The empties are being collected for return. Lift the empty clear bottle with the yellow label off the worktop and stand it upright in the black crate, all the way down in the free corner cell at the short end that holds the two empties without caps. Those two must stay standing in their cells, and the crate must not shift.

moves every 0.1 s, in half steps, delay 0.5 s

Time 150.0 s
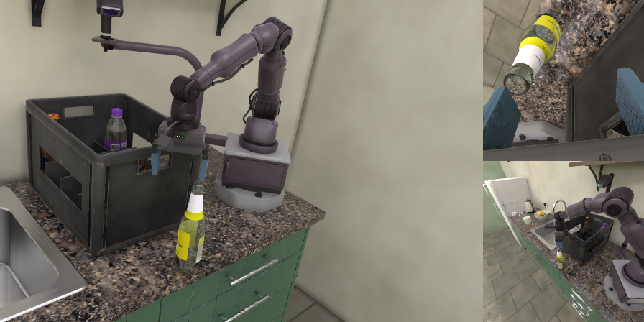C523 R486603461505600495400505504094e529525516

hold
R507494498500496500500
R519484496500492500484
R531474493499486502500
R540466490499480502482
R542466491500482500500
R533474493500486500500
R519486495498492499500
R508496497
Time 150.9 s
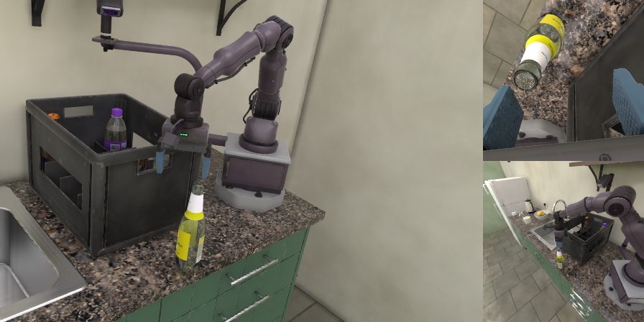C523 R490599460504600495400504498078e531523518

hold
hold
R500502500502500501500
R500512500
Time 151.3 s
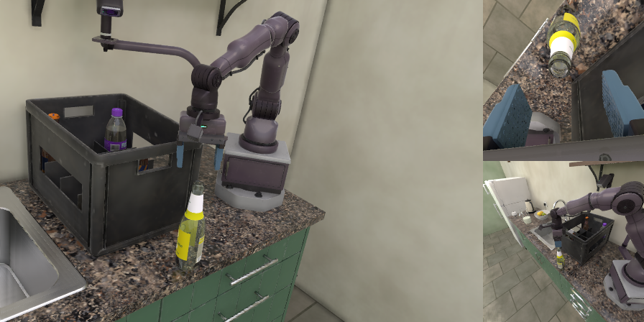C523 R497594458505600495401504487070e534521521

R502526501503498503490
R502542501506498507500
R502554501508500507491
R499552502
R500544500501500503500
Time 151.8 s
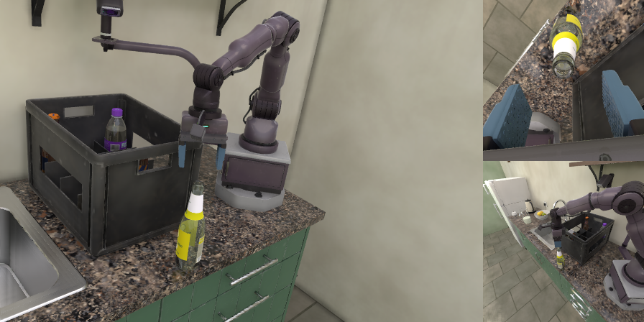C523 R497594458505600495401504487070e534522520

R500532500
R502520501
R500510500
R500504500
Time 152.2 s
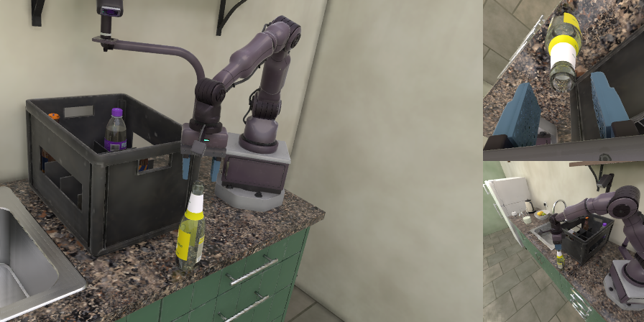C523 R497604458501600500401501486051e535525516

hold
R500500500500500500460
R500498500500500500460
R500498500500500500460
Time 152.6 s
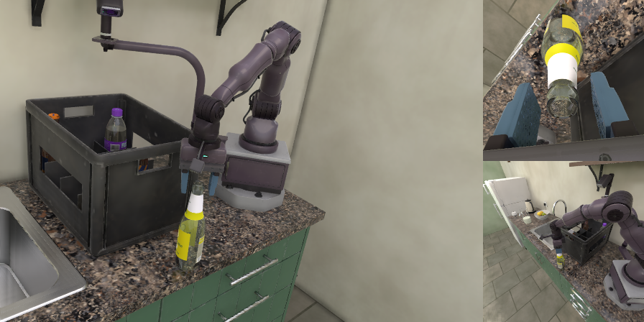C523 R498610458500600500401500486051e535527514

R500500500500500500472
hold
hold
R500482500
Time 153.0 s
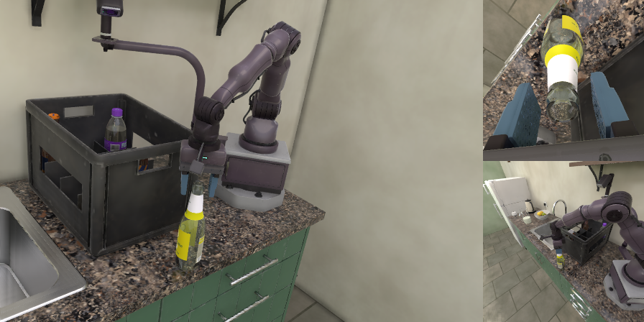C523 R498610458500600500401500486036e535527514

R500460500
R498434499
R499412504
R497400507
R495396513
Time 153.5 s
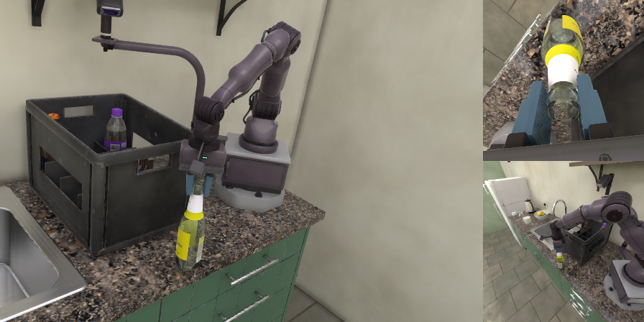C523 R498609459500600500401500486027e535526514

R493396517
R490398520
R489398522
R491398522
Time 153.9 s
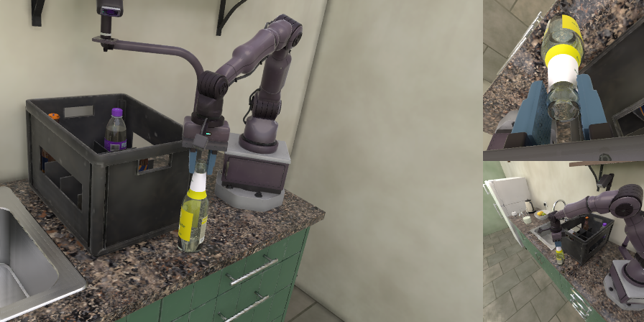C523 R497591459500600500401500486027e536521520

R491398522
R489398522
R489400524
R485406533
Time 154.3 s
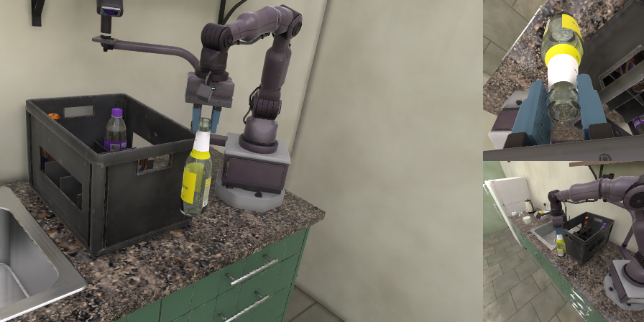C523 R496568464500600500401500486027e535517528

R479426554
R470448576
R463474589
R459494594
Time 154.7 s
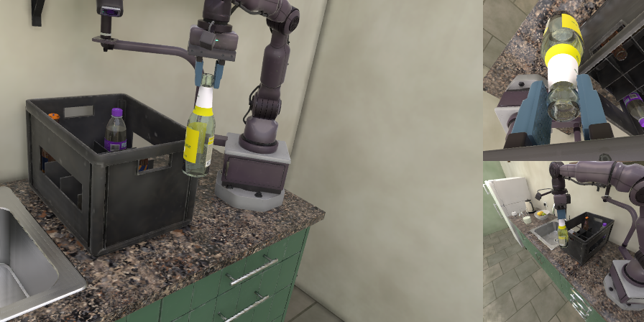C523 R494546469500600500401500486027e533515531

R464510587
R472520573
R483526545
R492526521
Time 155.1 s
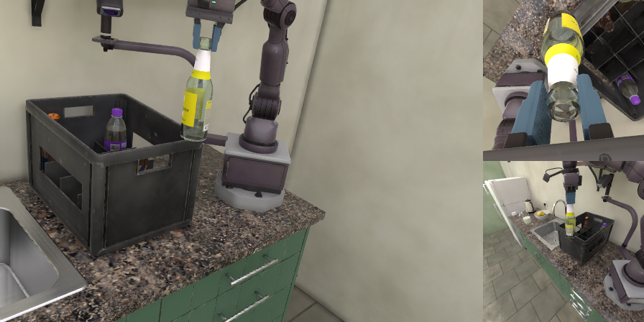C523 R488534485500600500401500486027e532511540

R497516507
hold
hold
hold
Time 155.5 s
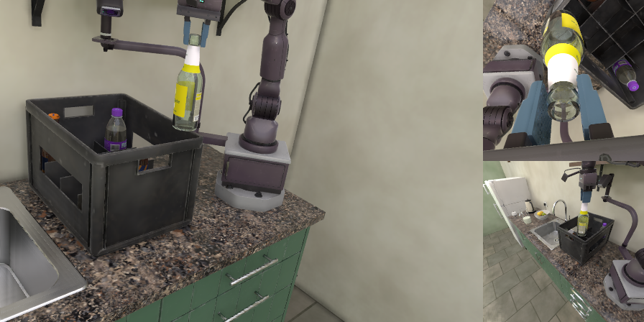C523 R482538500500600500401500486027e532508553

R501518498
R501538498
R500562500502500501500
R503592499
R498500499500500500500
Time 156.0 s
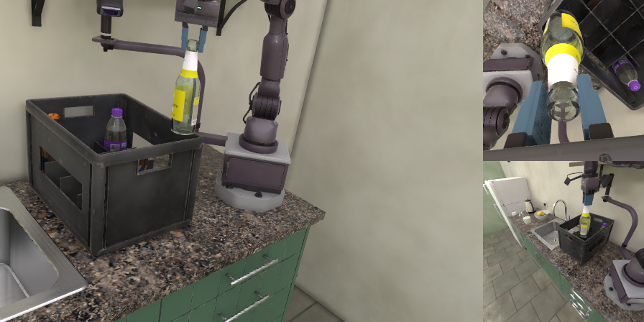C523 R481540501500600500401500486027e532508554

hold
hold
hold
hold
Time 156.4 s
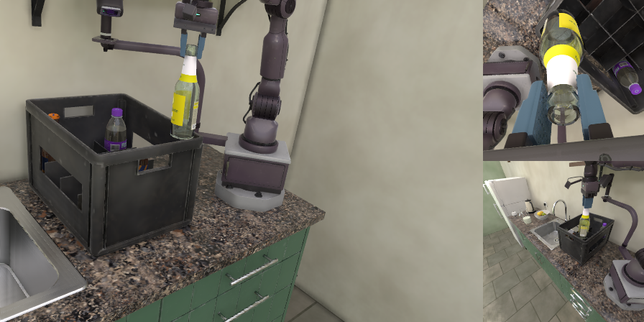C523 R481544501499600499401499486027e532508555

R496492500502500501500
R490486503504500501500
R484490502506500502500
R481496504
R487498501502500501500
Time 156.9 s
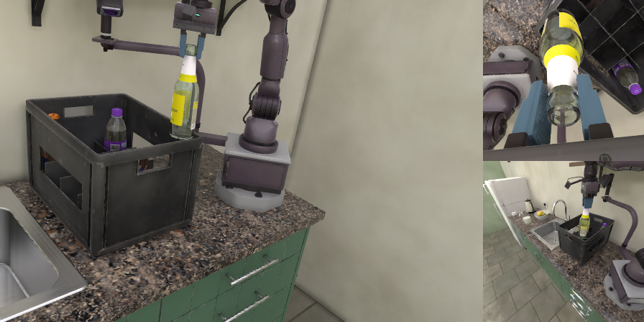C523 R481544501499600499401499486027e532508555

hold
hold
hold
R497518501
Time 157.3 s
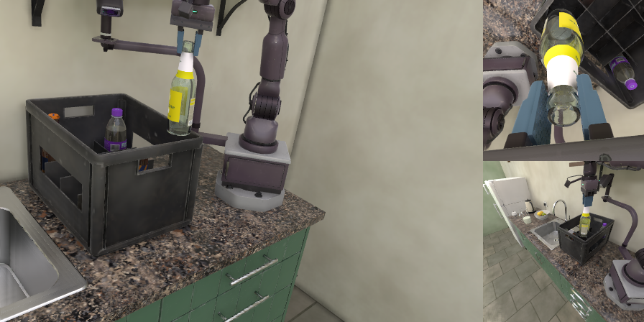C523 R478543502498600503401499486027e532508552

R496538500502500501500
R496562499
R498582499
R500594500
R502596501
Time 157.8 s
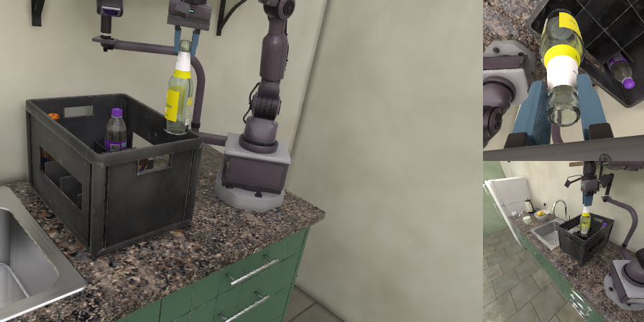C523 R477543502498600503401498486027e532509551

R502598501
R499598502
R500596500
R500596500
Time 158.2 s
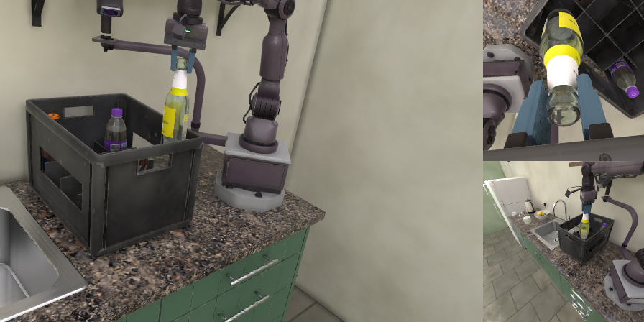C523 R476559502498600504401498486027e532508552

R500592500
R500586500
R502570501
R501554503
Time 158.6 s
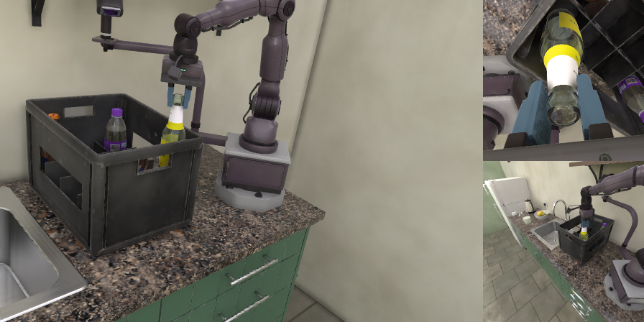C523 R476581502498600503401498486027e531510546

R500536500
R500522500
R500508500
hold
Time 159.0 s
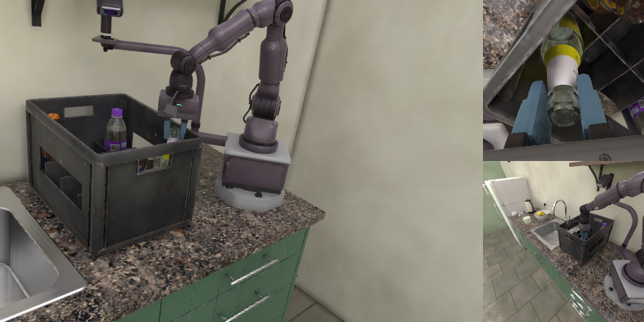C523 R476601502498600504401498486027e529513537

hold
R500500500500500500512
hold
hold
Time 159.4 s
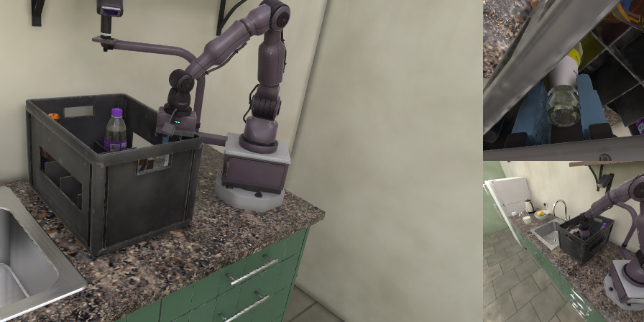C523 R476608502498600504401498486027e527515533

hold
R500492500
R500476500
R500454500
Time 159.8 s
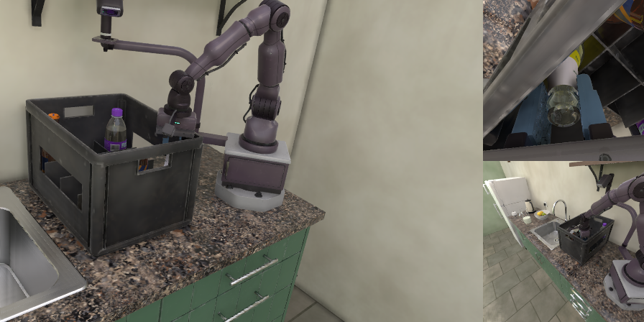C523 R476608502498600503401498486039e527514533

R498436499
R499434497494500504500
R497444497484500513500
R497454497477500521506
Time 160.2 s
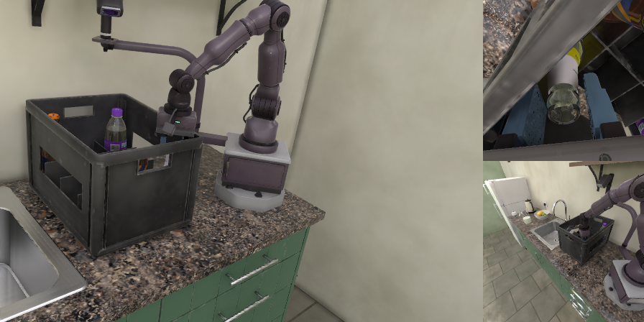C523 R476606502498600504401498486039e528514535

R498460495474498522500
R497464497474498522511
R496466499474500522500
R499466497474500522512
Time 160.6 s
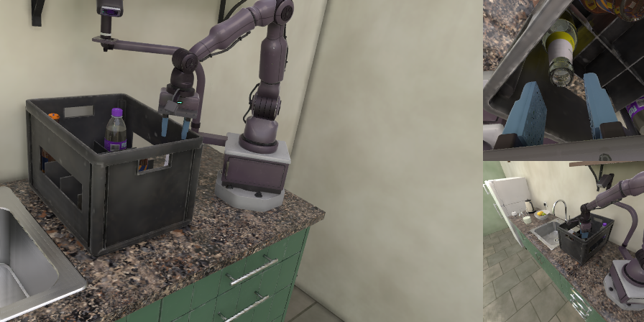C523 R476593501493600498401493487039e531510545

R501468498474500524500
R500468500474500524508
R500468500474498522500
R500468500474498522504
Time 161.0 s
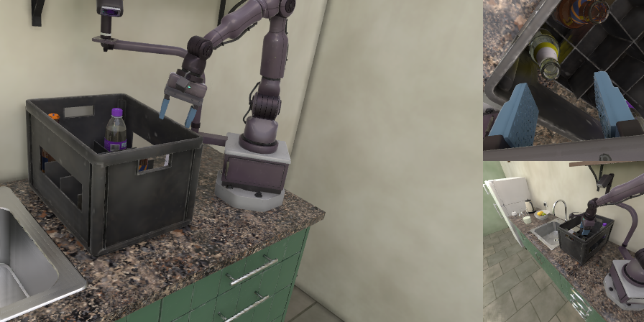C523 R475584501476595479404473489056e533507562

R502468501474500522500
R504468501474500522500
R504470501475500520500e545506517
R502480501482500514500e541504505
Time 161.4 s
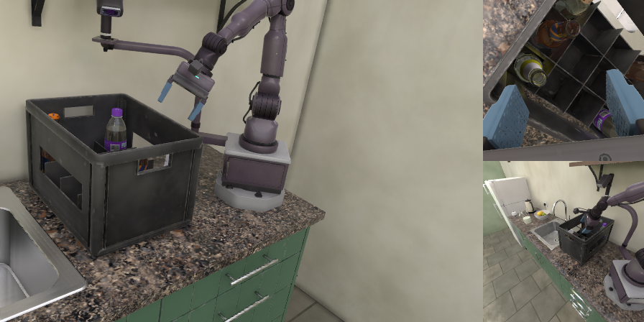C523 R475577501459583461411454496076e535508577

R499492502491500507500
R500498500
hold
hold
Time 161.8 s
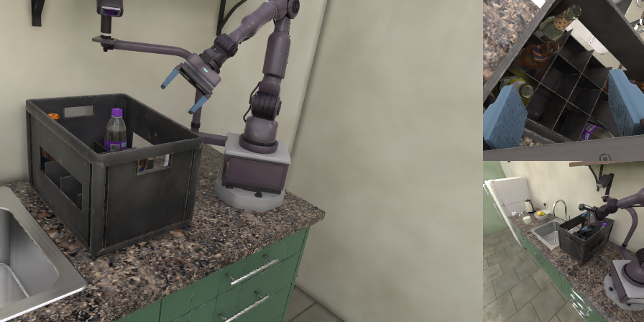C523 R476570501447565446420440506080e542510584

hold
hold
hold
hold
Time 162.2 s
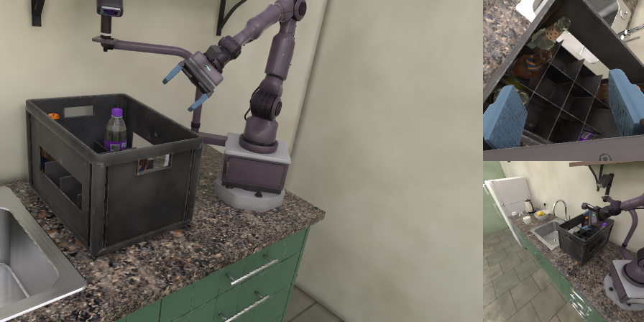C523 R476569501445561444422438509080e545510584

hold
hold
hold
hold
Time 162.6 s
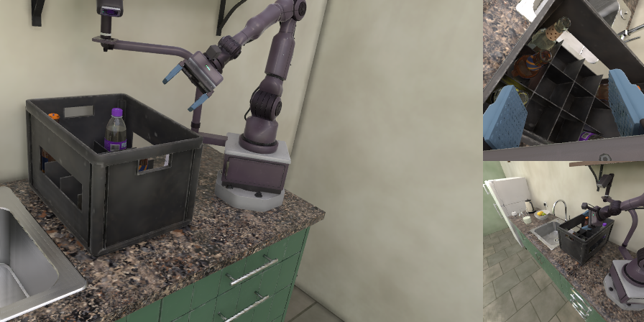C523 R476569501445561444422438509080e545510584

hold
hold
hold
hold
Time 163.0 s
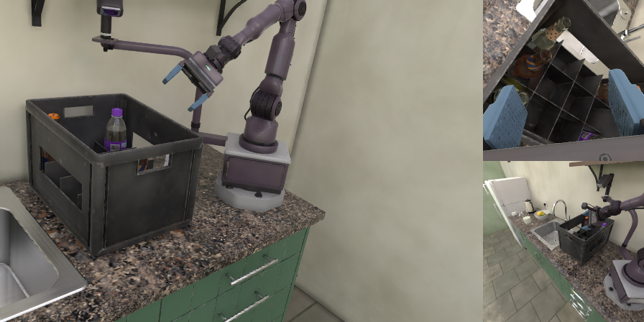C523 R476569501445561444422438509080e545510584

done
